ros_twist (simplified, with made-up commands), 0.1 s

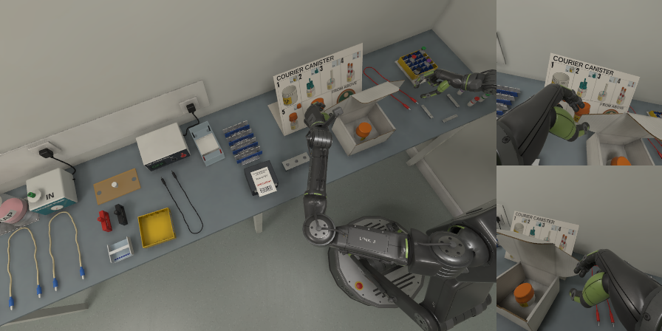R 567 -188 240, 16 54 -83, 98 4 21, 31, tips 15 24 124, 24 69 125, 7 69 125, -10 40 66, -21 39 59. L 630 205 247, 21 -76 -61, -95 -30 3, 30, tips 15 -25 124, 24 -69 126, 6 -70 125, -10 -40 66, -21 -39 60. Base. Camera 174 678 1183, 36 -11 -93, -38 -92 -4

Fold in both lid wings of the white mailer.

right_twist: {linear: {x: 0.140, y: 0.001, z: 0.019}, angular: {x: 0.75, y: 0.38, z: -0.68}}
right_gripper: {position: 0.031}
right_thumb: {thumb_x: 0.000, thumb_y: 0.000, thumb_z: 0.000}
right_index: {index_x: 0.000, index_y: 0.000, index_z: 0.000}
right_middle: {middle_x: 0.000, middle_y: 0.000, middle_z: 0.000}
right_ring: {ring_x: 0.000, ring_y: 0.000, ring_z: 0.000}
right_little: {little_x: 0.000, little_y: 0.000, little_z: 0.000}
left_twist: {linear: {x: 0.000, y: 0.000, z: 0.000}, angular: {x: 0.00, y: 0.00, z: 0.00}}
left_gripper: {position: 0.030}
left_thumb: {thumb_x: 0.000, thumb_y: 0.000, thumb_z: 0.000}
left_index: {index_x: 0.000, index_y: 0.000, index_z: 0.000}
left_middle: {middle_x: 0.000, middle_y: 0.000, middle_z: 0.000}
left_ring: {ring_x: 0.000, ring_y: 0.000, ring_z: 0.000}
left_little: {little_x: 0.000, little_y: 0.000, little_z: 0.000}
cmd_vel: {linear: {x: 0.000, y: 0.000}, angular: {z: 0.00}}
